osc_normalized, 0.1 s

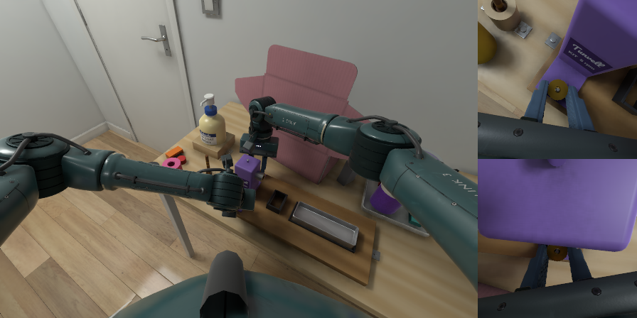R 558 -84 41, -19 4 -98, 27 96 -1, 27. L 442 -9 42, 48 -9 -87, -19 -98 0, 26. Base. Head -3 44. Camera 110 -4 535, 72 -4 -70, -5 -100 0

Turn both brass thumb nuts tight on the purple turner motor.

[-0.001, -0.002, 0.000, -0.002, 0.001, -0.254, 0.60, 0.003, 0.005, 0.000, 0.005, 0.004, -0.247, 0.61, 0.000, 0.000, 0.000, 0.000, 0.000]
